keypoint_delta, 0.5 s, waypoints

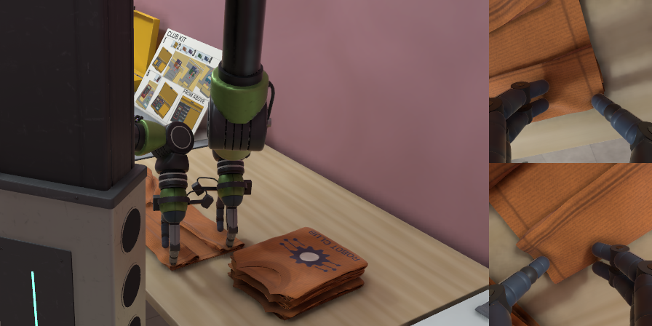R 5 741 1323, -1 100 5, -18 -5 98, 46, tips 0 -32 146, 12 31 147, -12 31 147. L -113 741 1238, -1 100 5, 19 5 -98, 46, tips 0 32 145, 12 -31 146, -12 -31 147. Base. Camera 770, 2 39 92, 100 -6 0

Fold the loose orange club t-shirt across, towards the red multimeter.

R499509502503500492501502501t500500500i500500500m500500500 L498510502501498500503501491t500500500i500501500m500500500 B500500500
